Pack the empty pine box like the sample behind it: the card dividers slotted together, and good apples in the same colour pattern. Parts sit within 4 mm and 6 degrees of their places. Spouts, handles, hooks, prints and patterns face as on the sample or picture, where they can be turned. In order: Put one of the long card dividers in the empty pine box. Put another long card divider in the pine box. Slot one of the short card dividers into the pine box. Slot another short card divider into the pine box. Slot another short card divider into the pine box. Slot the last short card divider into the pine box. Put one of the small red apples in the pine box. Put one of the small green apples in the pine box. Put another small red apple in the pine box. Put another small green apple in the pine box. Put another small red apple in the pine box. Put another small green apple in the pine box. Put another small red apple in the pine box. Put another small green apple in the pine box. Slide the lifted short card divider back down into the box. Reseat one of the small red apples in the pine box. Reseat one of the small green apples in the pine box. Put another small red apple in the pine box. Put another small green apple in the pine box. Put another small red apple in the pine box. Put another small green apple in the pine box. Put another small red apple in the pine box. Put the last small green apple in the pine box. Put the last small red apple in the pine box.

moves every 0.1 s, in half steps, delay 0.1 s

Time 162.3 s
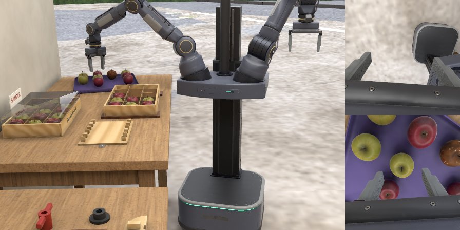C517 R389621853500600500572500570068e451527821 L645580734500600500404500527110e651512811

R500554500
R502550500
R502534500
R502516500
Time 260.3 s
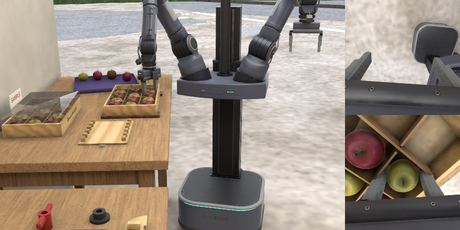C517 R468633760500600500572500569060e473511805 L645580734500600500404500527110e651512811

hold
hold
R500500502
hold
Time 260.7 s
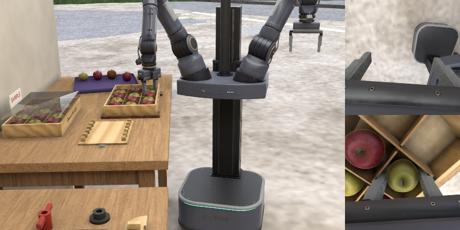C517 R468633759500600500572500569057e473511805 L645580734500600500404500527110e651512811

hold
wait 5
R500478502
R500454502
R500434502
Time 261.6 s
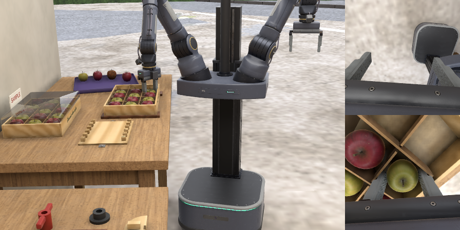C517 R468632760500600500572500569057e473511806 L645580734500600500404500527110e651512811

R499426506
R493436519
R485452540500500500511
R474472573
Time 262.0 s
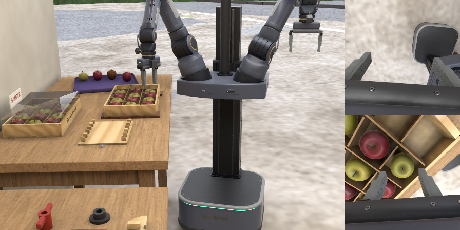C517 R468620760500600500572500570057e479506817 L645580734500600500404500527110e651512811

R464482595
R460492607
R461498605
R461500605
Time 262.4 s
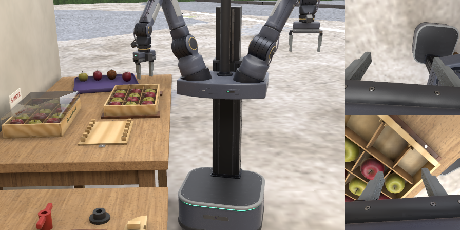C517 R461614778500600500572500570068e487504831 L645580734500600500404500527110e651512811

R460500609
R460500607
R460500607
R458500607
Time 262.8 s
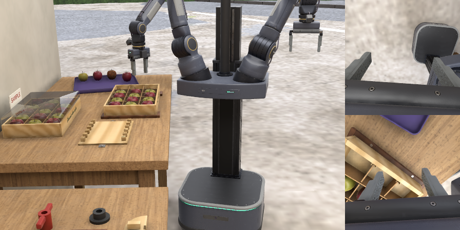C517 R454614797500600499572500569068e496503839 L645580734500600500404500527110e651512811

R458498607
R458500609
R460500607
R458500607
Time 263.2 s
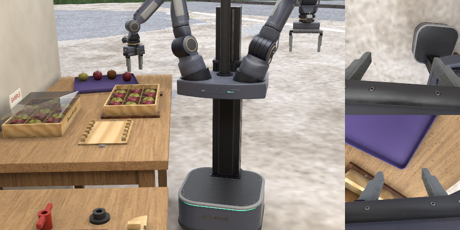C517 R446614819500600499572500569068e500503840 L645580734500600500404500527110e651512811

R459500605
R461502605
R463504601
R464510595
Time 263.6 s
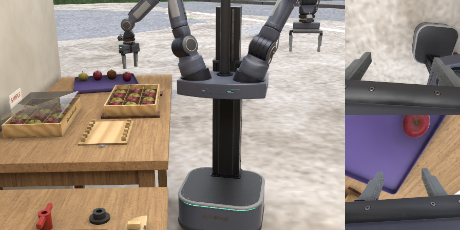C517 R438614840500600499572500569068e494503835 L645580734500600500404500527110e651512811

R468516582
R477524557
R486526534
R496518513
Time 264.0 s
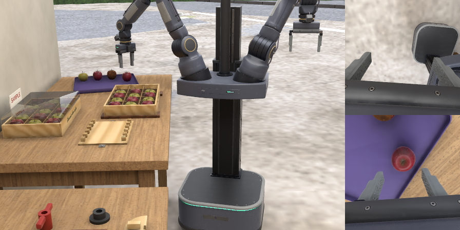C517 R431617859500600500572500569068e476508822 L645580734500600500404500527110e651512811

hold
hold
hold
R500500500
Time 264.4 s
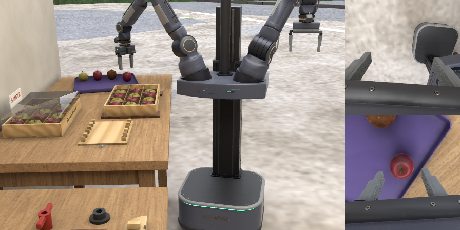C517 R430620861500600500572500570068e472510821 L645580734500600500404500527110e651512811

hold
R500508498
R501524496
R501540496
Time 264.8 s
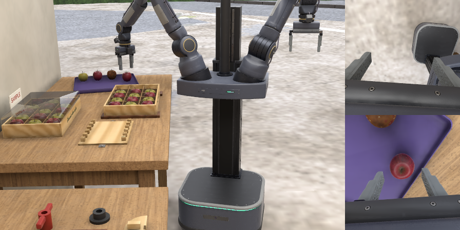C517 R430621861500600500572500570068e472510820 L645580734500600500404500527110e651512811

R500554498
R500552500
R500542500
R500524498
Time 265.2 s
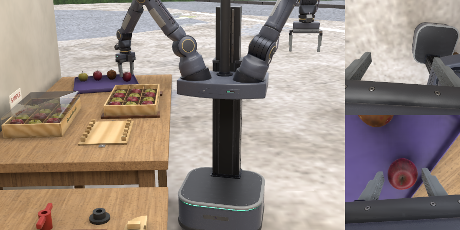C517 R430630861500600500572500569068e464515818 L645580734500600500404500527110e651512811

hold
R502502500
hold
R500500500500500500480
R500498500
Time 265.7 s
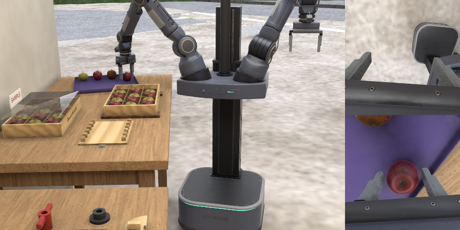C517 R430634861500600500572500570068e461517818 L645580734500600500404500527110e651512811

hold
hold
hold
hold
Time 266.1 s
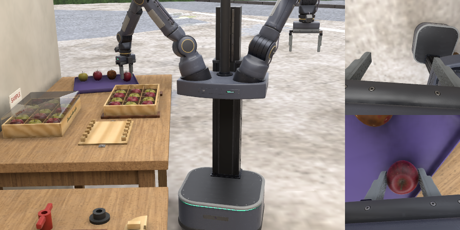C517 R430634861500600500572500570053e461517818 L645580734500600500404500527110e651512811

R500500500500500500493
R500500500500500500504
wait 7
R502500498
hold
hold
hold
R500478500
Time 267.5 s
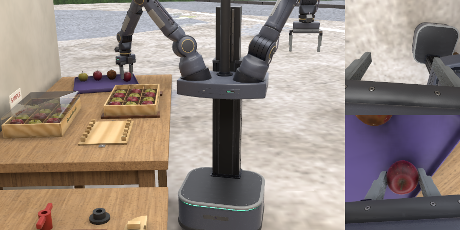C517 R430634860500600500572500570054e461517818 L645580734500600500404500527110e651512811

R501454496
R502440476500494500500
R503442454500488500500
R504456440500478500500
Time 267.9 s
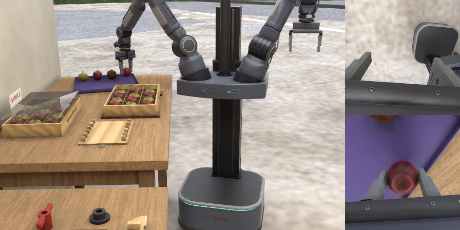C517 R430625857500600500570500571054e468512819 L645580734500600500404500527110e651512811

R502470438500468500500
R502484438500462500500
R502488438500460500500
R502490438500462500500
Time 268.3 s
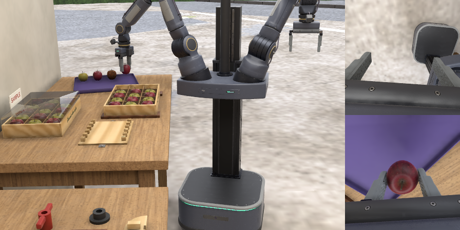C517 R430620846500600500555500584054e481506824 L645580734500600500404500527110e651512811

R502490438498462500500
R502492438498460500500
R502492438500460500500
R502492436500460500500
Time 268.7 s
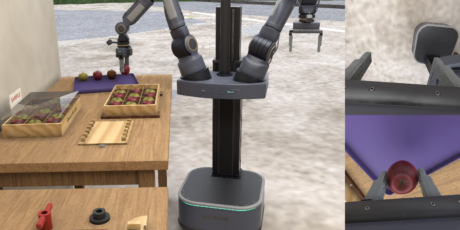C517 R431618834500600500530500595054e486504829 L645580734500600500404500527110e651512811

R502492436500462500500
R502494438500462500500
R502492438500462500500
R502492438498462500500
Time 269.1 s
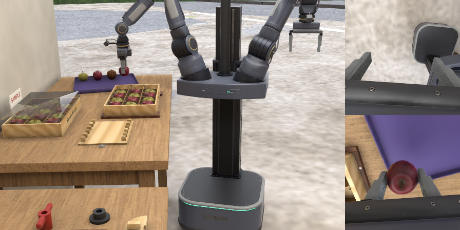C517 R431617819500600500499500600054e487504831 L645580734500600500404500527110e651512811

R502492438498462500500
R502492438500460500500
R502492438500460500500
R504492438500462500500
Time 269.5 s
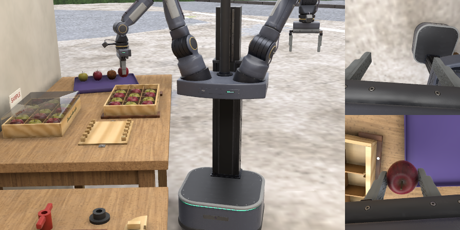C517 R432615806500600500472500596054e486504829 L645580734500600500404500527110e651512811

R504494438500462500500
R502494438500462500500
R502496438498462500500
R503502434498462500500
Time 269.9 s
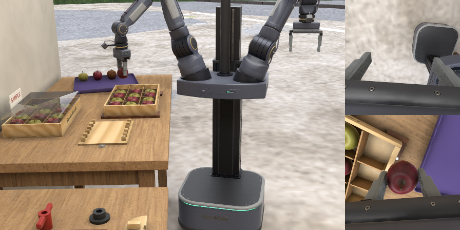C517 R432614795500600500450500587054e484505825 L645580734500600500404500527110e651512811

R503510432500466500500
R501528441500476500500
R501544456
R500550478
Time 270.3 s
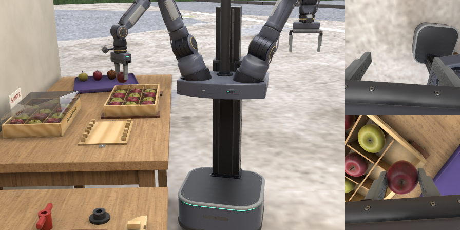C517 R433616781500600500431500573054e480506816 L645580734500600500404500527110e651512811

R501542494
R502524502
hold
hold
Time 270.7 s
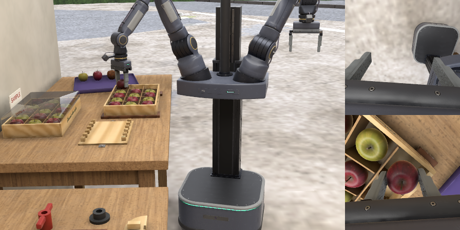C517 R433625778500600500431500572054e476509809 L645580734500600500404500527110e651512811

R500498502
hold
R500500502
R500506502
R500510502
R500512502
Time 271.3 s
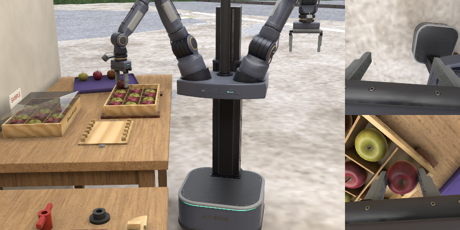C517 R433626778500600500431500572053e476509808 L645580734500600500404500527110e651512811

R500510502
R500510502
R500510500
R502510500
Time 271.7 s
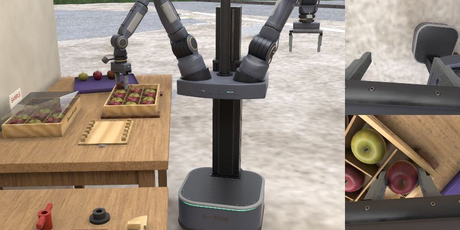C517 R432629779500600500431500572053e475510806 L645580734500600500404500527110e651512811

R502510500
R502510502
R500512502
R500512502
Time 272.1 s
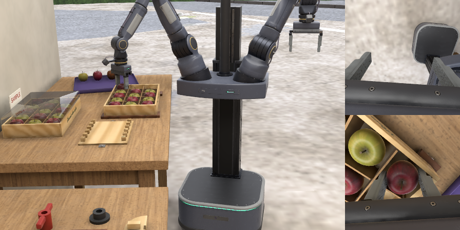C517 R432631778500600500431500572053e473511805 L645580734500600500404500527110e651512811

R500510500
R502510500500498500510
R502506500500498500503
hold
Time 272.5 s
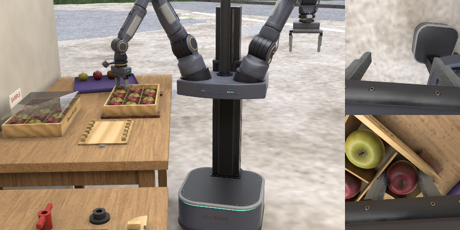C517 R432633778500600500431500572054e472512803 L645580734500600500404500527110e651512811

hold
hold
hold
R500500502
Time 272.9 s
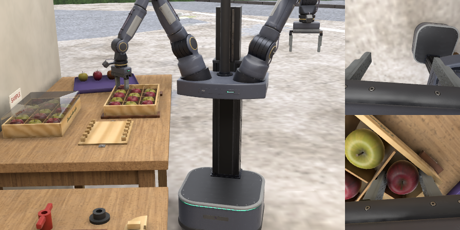C517 R433633778500600500430500572056e472512803 L645580734500600500404500527110e651512811

R500500502500500500500
hold
hold
hold
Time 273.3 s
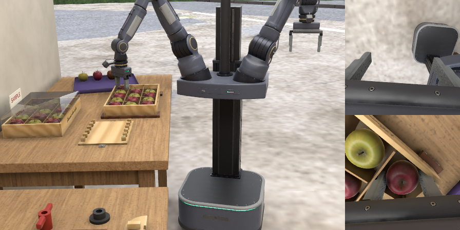C517 R432633778500600500430500572056e472512803 L645580734500600500404500527110e651512811

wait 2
R502496500
R502478500
R502454502
R500432502
R497426504
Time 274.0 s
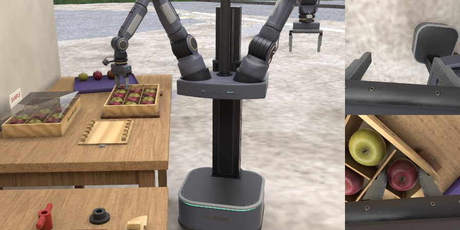C517 R433629778500600500430500572057e474510806 L645580734500600500404500527110e651512811

R487436520
R471454542500500500511
R453472567
R438484583
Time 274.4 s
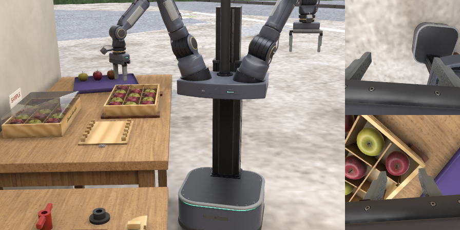C517 R430616782500600500430500572056e479507815 L645580734500600500404500527110e651512811

R430492594
R432498594
R432500596
R432500596
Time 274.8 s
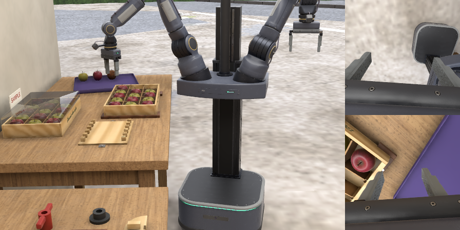C517 R417614800500600500430500572067e476508816 L645580734500600500404500527110e651512811

R430498594
R430500594
R430500592
R432500594
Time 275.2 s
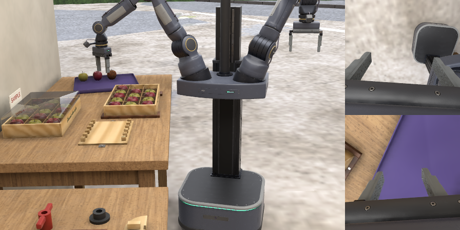C517 R402614819500600500430500572067e467513814 L645580734500600500404500527110e651512811

R432498594
R432498592
R430500594e434564518
R432500594
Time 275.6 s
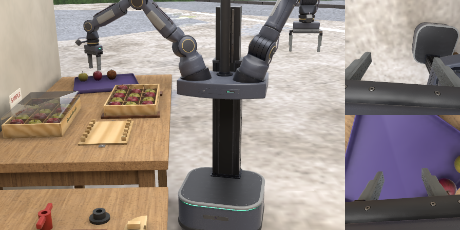C517 R388614838500600500430500572067e455523815 L645580734500600500404500527110e651512811

R432500594
R435502589
R438508583
R446516572
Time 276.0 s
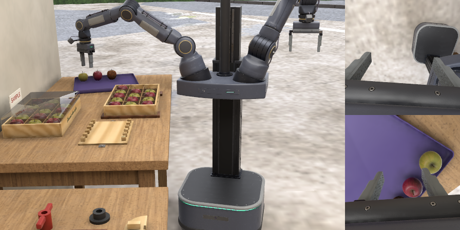C517 R374615857501600500430501572067e442538823 L645580734500600500404500527110e651512811

R463522553
R479524529
R490514511
hold
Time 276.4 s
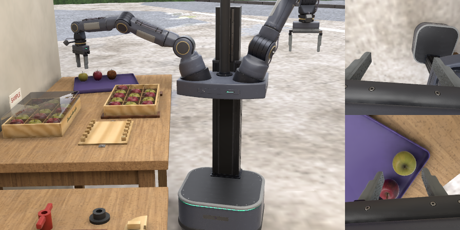C517 R366619868500600499430501572067e436553834 L645580734500600500404500527110e651512811

hold
R502498500
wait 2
R502496500
hold
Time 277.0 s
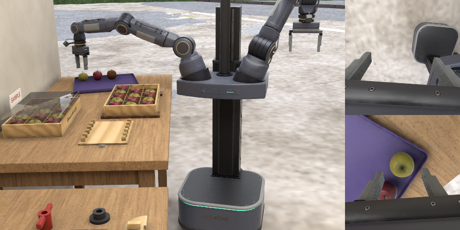C517 R365620869500600500430500572067e435554835 L645580734500600500404500527110e651512811

hold
hold
R504514499
R504532499
R504550499
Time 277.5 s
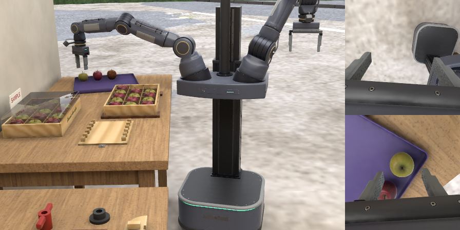C517 R365621869500600500430500572067e435554834 L645580734500600500404500527110e651512811

R502554498
R502548498
R500532498
R502518500
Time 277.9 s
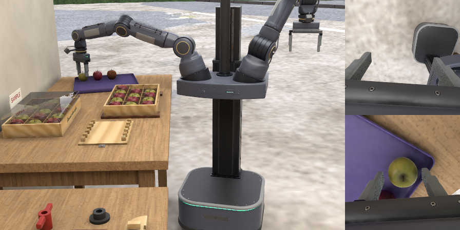C517 R365631868500600500430500572067e434557834 L645580734500600500404500527110e651513811

hold
hold
R502496500502500500480
hold
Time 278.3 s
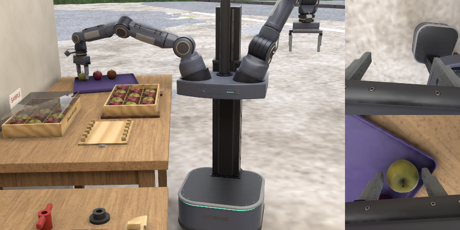C517 R365634868500600500430500572067e434558834 L645580734500600500404500527110e651512811

hold
hold
hold
hold
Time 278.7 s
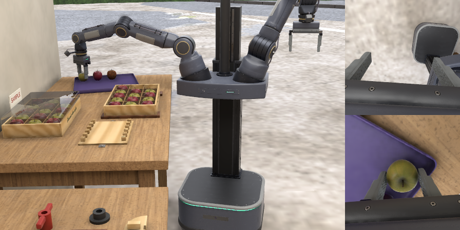C517 R365634868500600501430499572054e434558833 L645580734500600500404500527110e651512811

hold
R502498498500500500493
R502498498500500500504
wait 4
R500476500
R505454497
R517436483
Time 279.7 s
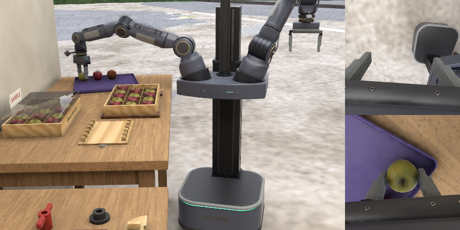C517 R365633868500600500430500572054e434558833 L645580734500600500404500527110e651513811

R537438461
R556448440
R573466427
R580480420e556410440
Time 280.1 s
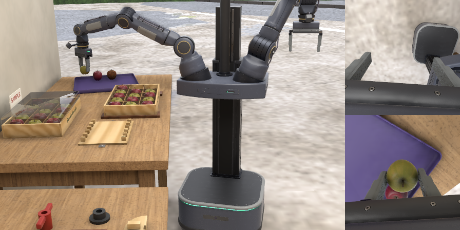C517 R372621861499600501430499572054e439543826 L645580734500600500404500527110e651512811

R580488418e559422449
R580490418
R578490420
R580490418
